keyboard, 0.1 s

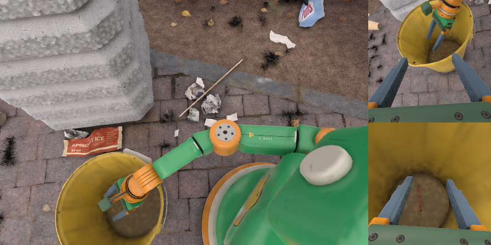R -239 678 5, -60 75 -26, -46 -6 89, 60. L -165 481 -163, -28 63 72, 95 29 12, 80. Camera 846, -3 93 37, 100 4 0

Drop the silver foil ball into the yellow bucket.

R> d5 r10 w3 i1
